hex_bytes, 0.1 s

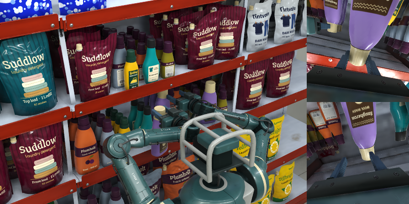R 106 888 1736, -61 1 79, -79 -1 -61, 67. L 29 841 1503, -57 1 82, -82 1 -57, 46. Base. Camera 2121, 0 47 88, 100 0 0

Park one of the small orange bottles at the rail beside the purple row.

87072C81D7DE814808734800800800800800800AAF800800800
